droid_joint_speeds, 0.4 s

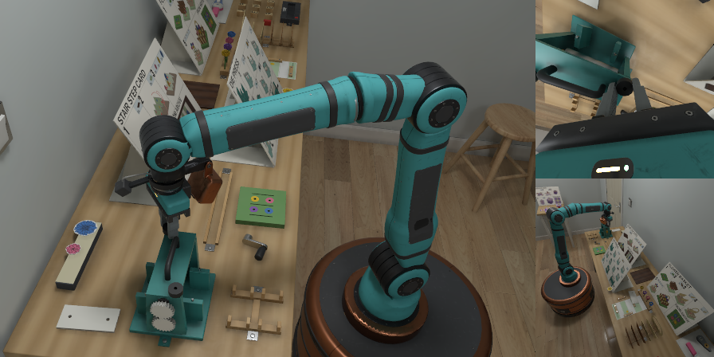R joints 0 5 94 0 81 165, 707 -4 964, 0 0 -100, 25 -97 0, 27. Camera 801 752 1783, -28 -69 -66, -95 30 9

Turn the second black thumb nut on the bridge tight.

[0.00, 0.00, 0.00, 0.00, 0.00, 0.00, 0.62]
